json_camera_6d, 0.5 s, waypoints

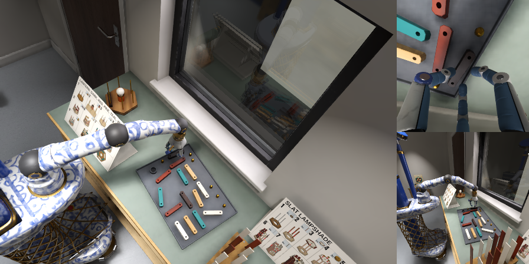R -123 102 1562, -15 53 84, -47 -78 41, 35, tips 0 -25 147, 23 13 147, -22 13 147. Base. Camera 1423, 15 -53 -83
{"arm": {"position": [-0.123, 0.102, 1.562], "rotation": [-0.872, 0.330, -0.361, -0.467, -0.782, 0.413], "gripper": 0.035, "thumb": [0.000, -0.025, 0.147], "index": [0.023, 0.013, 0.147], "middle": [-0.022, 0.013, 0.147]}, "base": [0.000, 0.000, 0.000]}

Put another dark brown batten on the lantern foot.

{"arm": {"position": [-0.125, 0.113, 1.579], "rotation": [-0.873, 0.331, -0.359, -0.467, -0.782, 0.413], "gripper": 0.011, "thumb": [0.000, -0.016, 0.145], "index": [0.012, 0.007, 0.144], "middle": [-0.013, 0.008, 0.143]}, "base": [0.000, 0.000, 0.000]}
